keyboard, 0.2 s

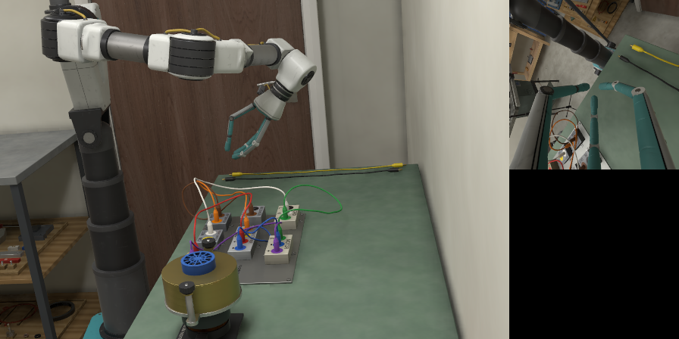R -118 546 1833, -68 73 7, 72 68 -9, 22, tips 0 -17 199, 15 9 200, -15 9 200. Base. Camera 664, -3 31 95, 99 11 0

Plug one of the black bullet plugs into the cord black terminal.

> d8 f25 w44 e4 j3
